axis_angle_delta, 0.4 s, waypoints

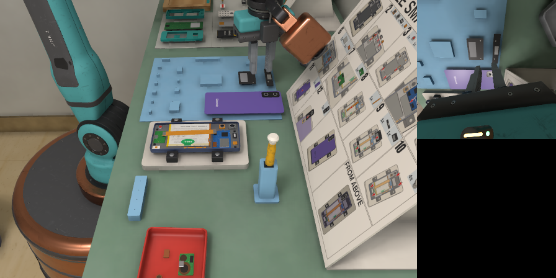R 496 19 919, 0 -1 -100, 82 57 0, 23. Camera 679 -702 1364, -30 69 -66, 93 37 -3

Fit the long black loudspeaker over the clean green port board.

position: 1.1 3.4 -2.0; rotation: 0.03 -0.02 -1.00 13.3
